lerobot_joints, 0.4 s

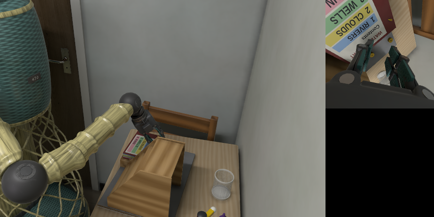R joints 69 19 92 111 48 70 -46, 643 209 141, 34 37 -86, 55 67 50, 39. Torso joints 728. Camera 1123 -711 974, -37 75 -55, 88 47 5
{"j1.pos": 69.1, "j2.pos": 19.2, "j3.pos": 91.6, "j4.pos": 111.0, "j5.pos": 48.3, "j6.pos": 70.4, "j7.pos": -45.9, "grip.pos": 35, "t1.pos": 727.9}

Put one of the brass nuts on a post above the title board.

{"j1.pos": 73.8, "j2.pos": 3.3, "j3.pos": 91.9, "j4.pos": 83.7, "j5.pos": 69.2, "j6.pos": 82.4, "j7.pos": -56.6, "grip.pos": 35, "t1.pos": 726.9}
